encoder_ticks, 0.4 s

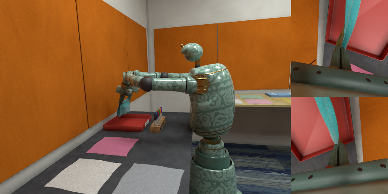R joints 103 16 -83 67 105 -103 -8, 673 -100 210, 34 0 -94, 94 0 34, 2. L joints 104 16 -85 67 106 -101 -8, 671 89 211, 34 -1 -94, -94 2 -34, 2. Torso joints 256. Base. Camera 95 1428 493, 27 -95 -17, -96 -26 -5
3225,2231,1102,2809,3246,879,1962,2,3234,2228,1085,2814,3254,901,1953,2,256,0,0,2048

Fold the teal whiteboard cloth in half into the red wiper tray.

3226,2230,1101,2810,3245,878,1966,2,3234,2232,1086,2820,3253,902,1954,1,256,9,-27,2048
